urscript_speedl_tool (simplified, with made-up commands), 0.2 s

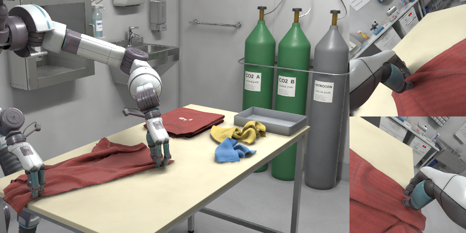R -478 741 1556, 0 100 0, 63 0 -78, 12, tips 21 39 153, 29 70 155, 6 73 155. L -67 741 1819, 0 100 0, -52 0 85, 11, tips 21 -41 154, 30 -72 155, 6 -72 155. Base. Camera 764, 0 29 96, 100 0 0

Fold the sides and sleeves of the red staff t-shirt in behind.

right: speedl(in_tool([0.000, -0.005, -0.005, 0.00, 0.00, 0.00]), a=5)
right: rq_move(251)
right: set_thumb([0.002, 0.013, 0.001])
right: set_index([0.000, -0.012, 0.002])
right: set_middle([0.000, -0.019, 0.001])
left: speedl(in_tool([0.001, 0.008, 0.000, 0.00, 0.00, 0.00]), a=5)
left: rq_move(255)
left: set_thumb([0.001, 0.002, -0.001])
left: set_index([0.000, 0.009, 0.002])
left: set_middle([0.000, 0.015, 0.003])
set_base([0.000, 0.000, 0.00])
